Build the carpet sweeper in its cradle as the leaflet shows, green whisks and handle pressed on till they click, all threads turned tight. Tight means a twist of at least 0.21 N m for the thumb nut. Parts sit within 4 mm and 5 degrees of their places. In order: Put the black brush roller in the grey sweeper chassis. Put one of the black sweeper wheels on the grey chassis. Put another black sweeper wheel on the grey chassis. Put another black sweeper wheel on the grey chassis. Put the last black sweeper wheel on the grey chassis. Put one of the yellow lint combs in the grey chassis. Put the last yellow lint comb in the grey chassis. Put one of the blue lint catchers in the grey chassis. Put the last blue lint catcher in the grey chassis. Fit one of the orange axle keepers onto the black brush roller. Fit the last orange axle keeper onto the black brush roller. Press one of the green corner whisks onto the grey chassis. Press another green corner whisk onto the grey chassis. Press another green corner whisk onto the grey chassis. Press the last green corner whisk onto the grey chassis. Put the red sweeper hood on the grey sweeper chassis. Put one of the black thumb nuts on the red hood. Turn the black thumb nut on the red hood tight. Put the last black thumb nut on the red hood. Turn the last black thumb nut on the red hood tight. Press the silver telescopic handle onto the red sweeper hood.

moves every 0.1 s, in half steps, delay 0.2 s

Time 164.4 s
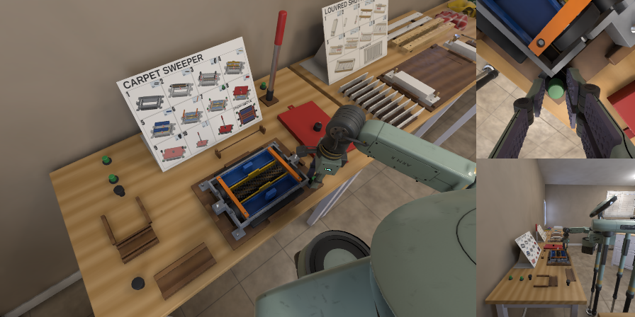C555 R563663344500600501517499599025e631606284

R464436500500498500500e488490539
R431438503498496500500e479486574
R401454504498496500500e467492607
R383474503500494500503e450482618
R377492502500494502500e442494623
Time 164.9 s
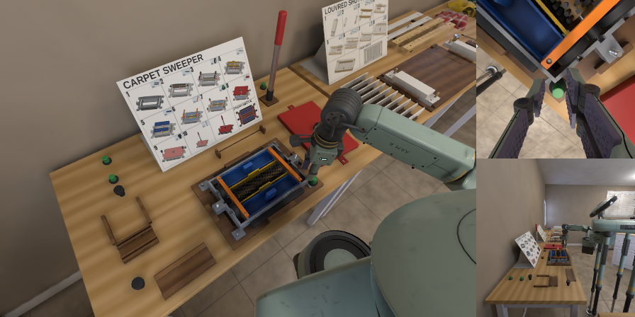C555 R551649344500600500515500599025e626602297

R375496504500494502500e428494624
R373500504500494502500e416498620
R371500504500494500500e402500617
R375500502500494500500e397504607
R375502504500494502500e390510596
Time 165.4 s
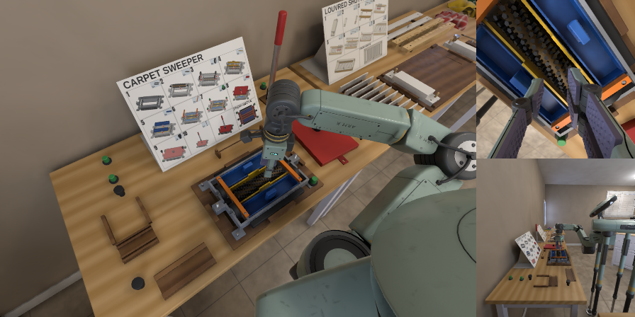C555 R519647345500600500510500600028e606600328

R375502504500494502500e388500578
R373502504502494502503e381502567
R375500504502494502503e380498553
R377500504502494502500e377508546
R377500504500494502500e376508536
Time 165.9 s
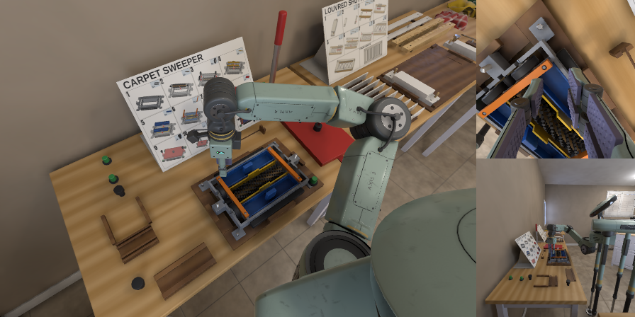C555 R486648345500600500504500600031e575601347

R373502504500494502500e375506524
R375502506502494502500
R377502506502494502500
R377500506502494502500
R375502506502494502503
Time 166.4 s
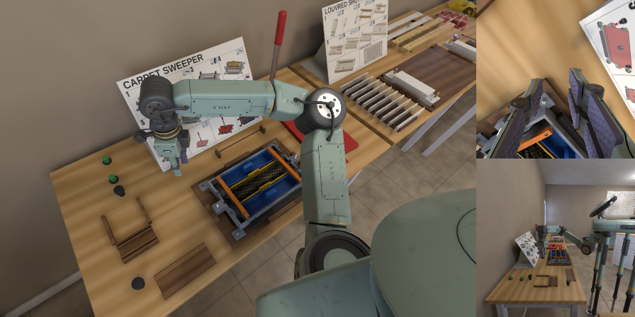C555 R454647346500600499499501600031e543601352

R375502506502494502500
R377504506502494502500
R375508506502494502500
R379516506502494500500
R397530506
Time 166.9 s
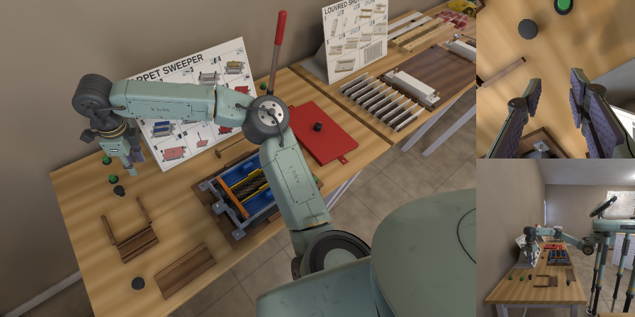C555 R422648347500600499494501600034e511605345

R421542506502496502500
R453544507
R477536506
R491522505
hold
